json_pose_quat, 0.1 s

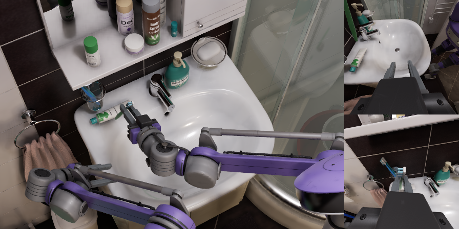R 542 177 1073, 92 0 -39, -10 -97 -22, 10. L 444 286 930, 0 -80 -60, -100 0 0, 34. Camera -178 457 2480, 40 -24 -88, -48 -88 2
{"right": {"position": [0.542, 0.177, 1.073], "rotation": [0.067, -0.827, 0.103, -0.548], "gripper": 0.010}, "left": {"position": [0.444, 0.286, 0.930], "rotation": [0.318, 0.632, -0.632, 0.317], "gripper": 0.034}}

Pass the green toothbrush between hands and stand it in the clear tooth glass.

{"right": {"position": [0.563, 0.195, 1.094], "rotation": [0.011, -0.802, 0.085, -0.591], "gripper": 0.000}, "left": {"position": [0.444, 0.287, 0.930], "rotation": [0.317, 0.632, -0.632, 0.317]}}
